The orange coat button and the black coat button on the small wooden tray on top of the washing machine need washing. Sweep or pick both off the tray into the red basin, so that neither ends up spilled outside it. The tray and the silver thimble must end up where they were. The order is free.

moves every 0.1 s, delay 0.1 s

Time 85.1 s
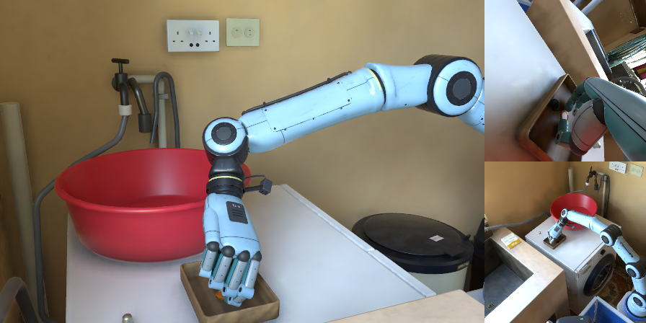C517 R492603406469594485544500410009t520536628i521574629m507552588r488548578l474546571e595524465

Rt500501499i500498499m500500499
Rt501502498i501496498m500500497r500500497l501501497
R500501500m500500496
R500499500t501503499m500500496r500500496l501500497
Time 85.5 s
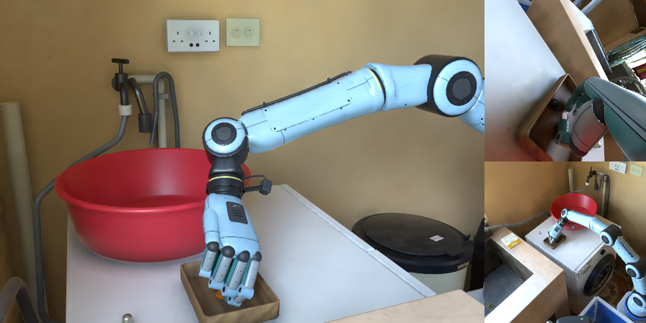C517 R492603406469594485544500410009t520536628i521574629m507552587r488548578l475547570e595524465

R500496500t500504499i500496499m500500496r500500497l500500497
R500492500i500495499m500500496r500500497
R500488500m500500496r500500497l500501497
R500485500t500503499i500497499m500500497r500501497l500501497
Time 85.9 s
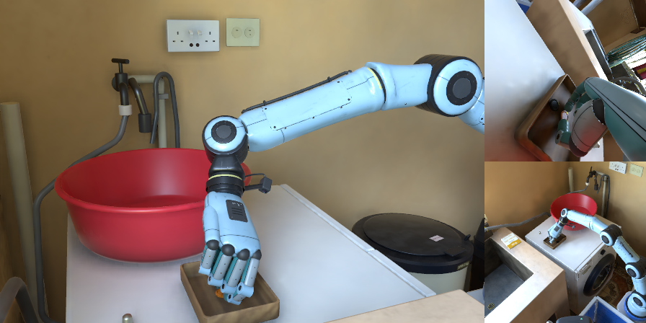C517 R492602406469594485544500410009t521536628i521573630m507552581r488548573l475547566e595524465

R500482500m500501498
R500479500r499501498
R500476500
R500476500
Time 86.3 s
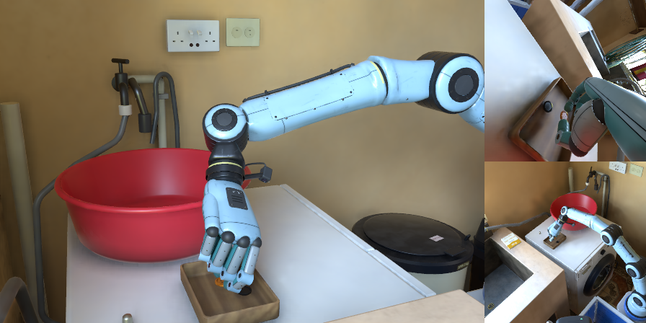C517 R492596406469594485544500410010t521536628i521573630m507553578r488549570l474548563e596522465

R500482500
hold
hold
hold
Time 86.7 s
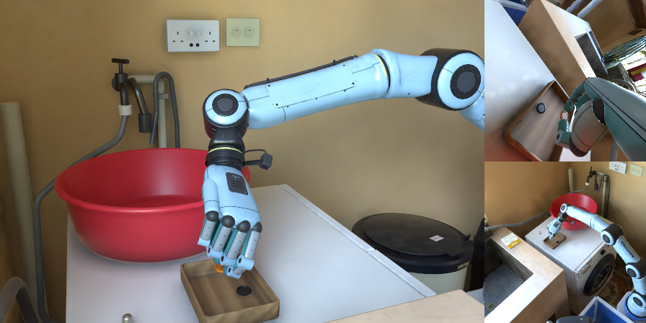C517 R492591406469594485544500410010t521536628i521573630m507553578r488549570l474548563e597521465

hold
R500487500
R500473501
R498455504500502501500
R494445508499503503500
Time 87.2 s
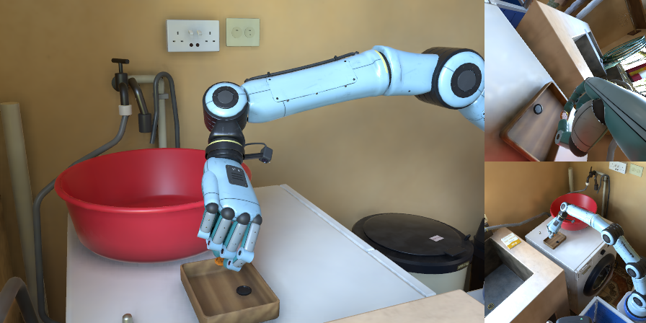C517 R492588406469594485544500410010t521536628i521573630m507553578r488549570l474548563e597520465

R487443518499506504500
R478446529498509505500
R469458540498511504500
R462470548497513503500
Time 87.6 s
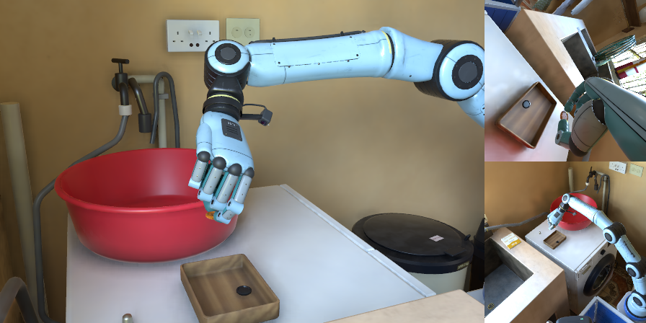C517 R487568412464592486537500407010t521536628i521573630m507553578r488549570l474548563e598517468

R458483553497514502500r500501500
R456492555497514501500t501504498i501496498m500500499r500501499
R456501556498514501500t501505498i501495498m500500498r500501498l500501499
R456509555498514501500m500501497r500501498l500501498
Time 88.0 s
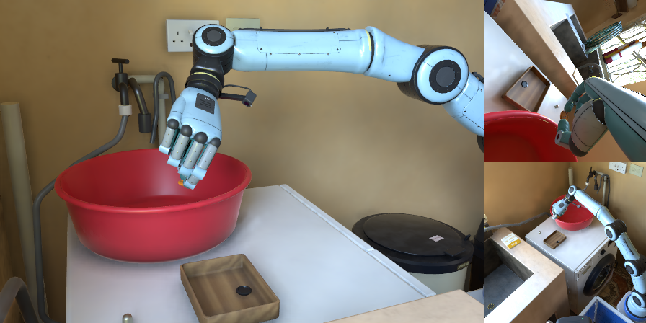C517 R473562429461591489523498403010t521536628i521573630m507553578r488550569l474548563e593519474

R457518554499514501500t500506497i501494497r500501498
R459526551499513501500t500507497i501493497
R462537547501513500500m500500499r500501499
R466545542502512499500
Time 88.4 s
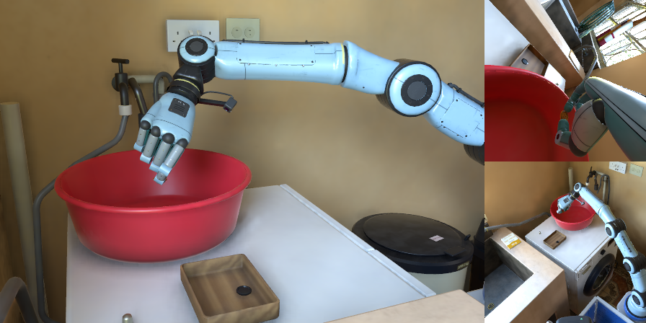C517 R458568446460591493508496400010t521536628i521573630m507554575r488551567l474549561e584527481

R471553535503511498500
R476559529503510498500
R482560521503507499500
R488557514
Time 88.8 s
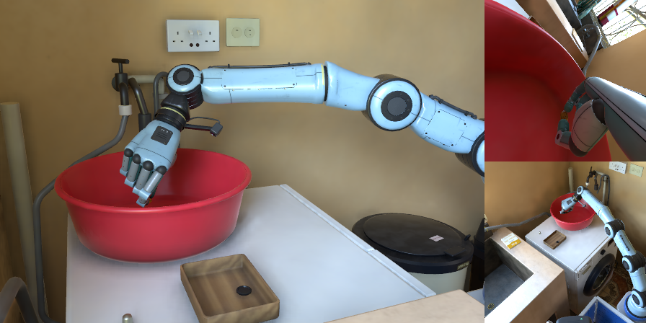C517 R450583457461592499497498400010t521536628i521573630m507553575r488551567l474549561e577535486

R493547509501502501500
R496535505t500506498i501494497l500501499
R499520502t500504498i501496498
Rt500503499i501497499m500500501r500500501l501500501
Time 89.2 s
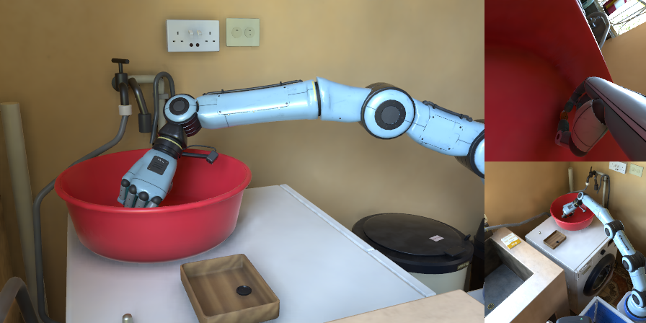C517 R446600461461592502493500400010t521536628i521573630m507553575r488551567l473550561e575540487

Rm500499502r500499502l501499502
Rm500499503
R500501500
hold
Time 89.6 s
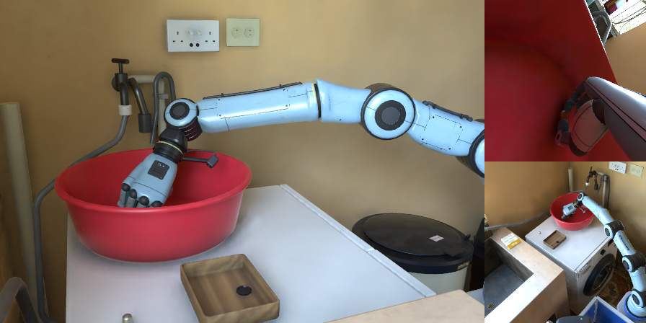C517 R446602461461592502493500400010t521536628i522573630m507552577r488550569l474549562e575540487

Rt500501499i500498499
R500501500t500501500i500499500m500500499
Rt500499500i500501500
hold
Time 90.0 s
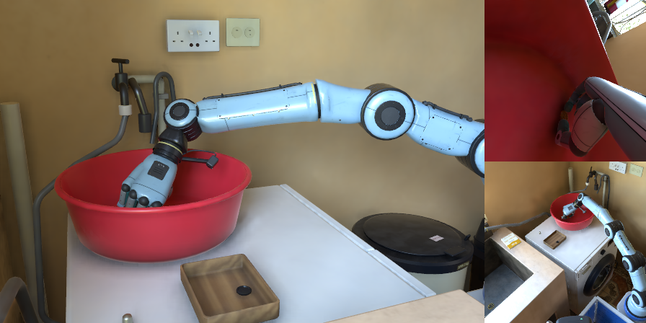C517 R446602461461592502493500400010t521535628i521573630m507552577r488550569l474549562e575541487

R501495500t500498500i500502500
R501485499t500496500i499506500m500499505r500498503l501498503
R503471497t499492501i498509499m500500507r500498505l501498505
R506457494499498500500t499493500i498509500m500500507r500499505l500499504
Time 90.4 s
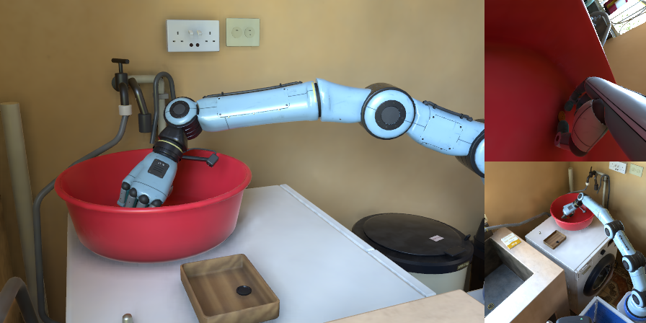C517 R446600461461592502493500400015t520532628i521578630m507552580r488549571l474548564e575540487

R512446490498496501500m500500506r500500504l500500504
R518439485497494502500t500499499i500502500m500500504
R524439479497493502500m500500503r500500502
R529442472497492502500r500500502l501500502
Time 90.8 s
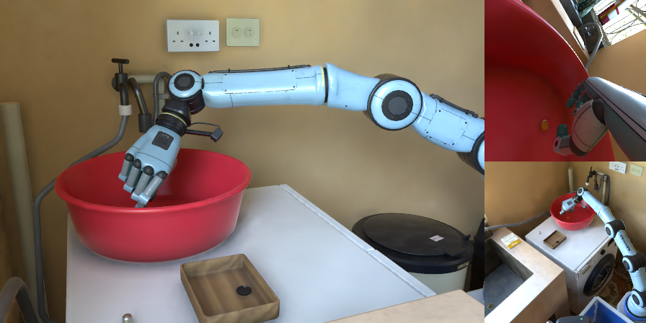C517 R449586458460592500496498400024t520526628i520585630m507552587r488549575l474547569e578535486

R535449466498491501500r500500502
R540458461499490500500
R545467457500490499500r500499501
R548477454501489498500r500499501
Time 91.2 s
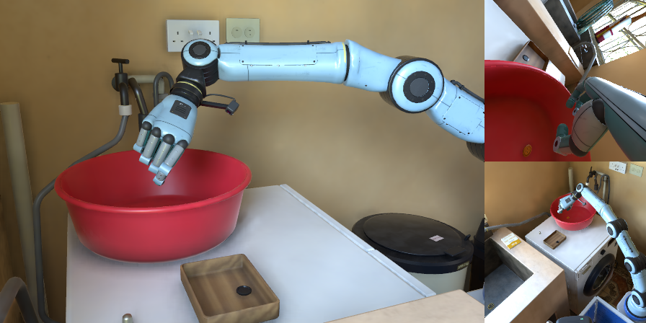C517 R461567446458591493507496400024t520527628i520584629m507552588r488549578l475547570e586525483

R550486451502489498500l500499500
R551496451502488499500
R550505450502488498500
R550513451502488497500
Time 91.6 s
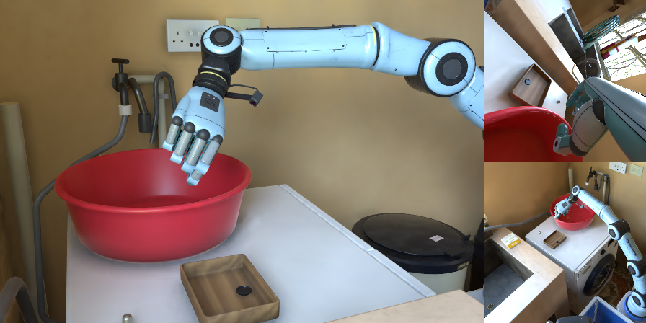C517 R478562431460591490520498402024t520527628i520584629m507552588r488548579l475546571e597516477

R546523454503489496500
R543533457503490495500
R537543463503491495500
R529551471501493496500
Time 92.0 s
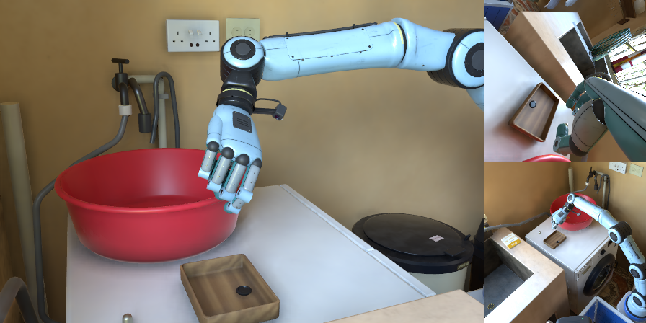C517 R493570416465593488531500405024t520527628i520584629m507552588r488548579l475546571e606511472

R521551480500495498500
R513546488500497499500
R507534494
hold
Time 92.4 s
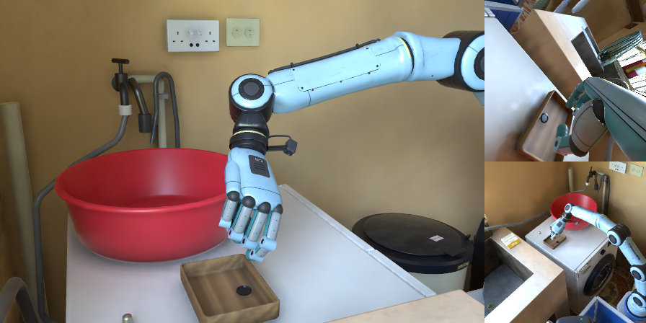C517 R500586410468594488537500407024t520527628i520584629m507552588r488548579l475546571e608513468

R501508499
hold
R500500500
hold
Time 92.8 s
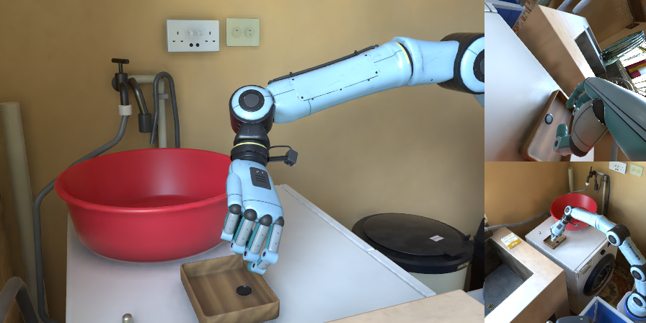C517 R500590409468594487537500407024t520527628i520584629m507552588r488548579l475546571e607513468

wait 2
R500506500
R500512500
R499521500
R499525500
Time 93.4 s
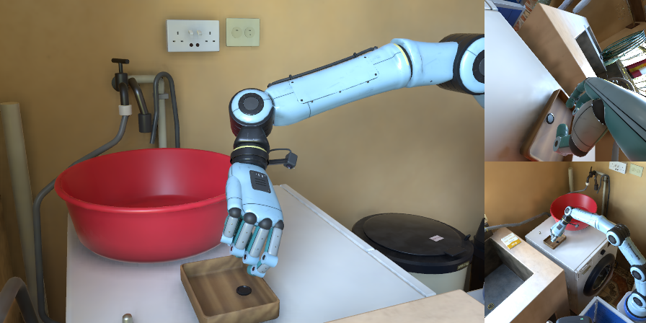C517 R500591409468594487537500407024t520527628i520584629m507552588r488548579l475546571e607514468

R500527500
R500526500
R500521500
R500516500
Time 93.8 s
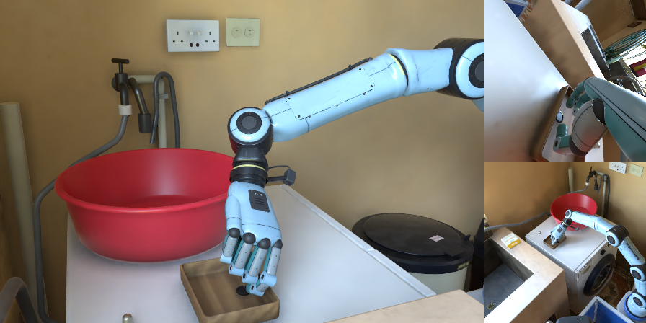C517 R500600409468594487537500407024t520527628i520584629m507552588r488548579l475546571e605516468

R500510500
hold
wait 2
Rt500503500i500497500
R500502500t500505500i500495500
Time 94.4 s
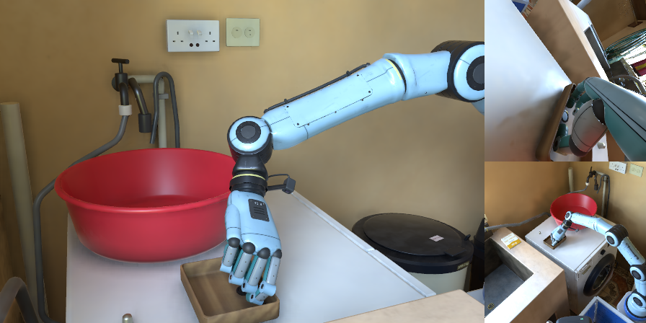C517 R500603409468594487537500407024t520527628i520584629m507552588r488548579l475546571e604517467

hold
Ri500496501
Rt500502500i500496501
Rt501502500i501496501
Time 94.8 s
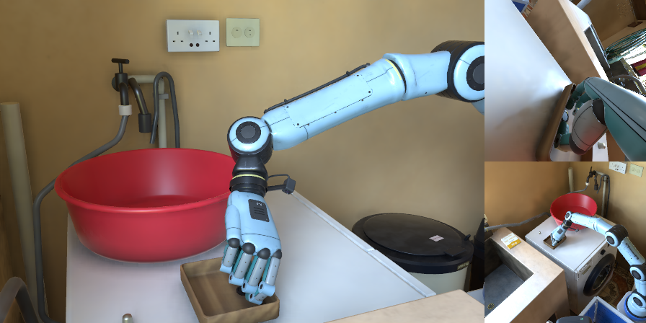C517 R500603409468594487537500407017t520531628i520580629m507552588r488548579l475546571e604517467

Rt501502500i501495500
Rt501503500i501495500
Rt500503500i500495500
Rt500503500i500496501
